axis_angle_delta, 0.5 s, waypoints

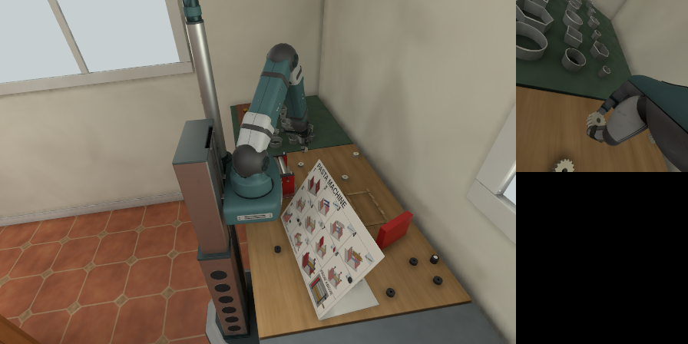R 323 463 64, 0 0 -100, 52 86 0, 11, tips 15 29 124, 15 64 125, 7 44 63. Base. Camera 89 -711 865, -1 78 -62, 100 -5 -8

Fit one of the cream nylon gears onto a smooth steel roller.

position: -1.0 -0.4 0.2; rotation: -0.87 0.26 0.43 7.2; gripper: 0.0; thumb: 0.2 2.0 -0.6; index: 0.3 -1.9 -0.6; middle: 0.0 0.1 0.0
base: 0.0 0.0 0.0
